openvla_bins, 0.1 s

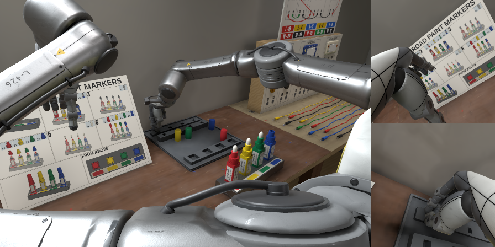R -112 17 1086, -3 90 44, -42 -42 81, 3, tips 17 39 134, 25 58 135, 7 59 136, -11 44 63. L -259 -23 609, -3 90 44, 61 36 -70, 104, tips 9 10 133, 25 -112 135, 7 -113 135, -11 -113 131. Base. Camera 530, 3 -90 -44

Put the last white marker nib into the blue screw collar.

131 121 123 128 132 131 0 128 128 128 128 128 128 128 128 128 128 129 127 128 128 128 128 128 128 255 128 128 128 128 128 128 128 128 128 128 128 128 128 128 128
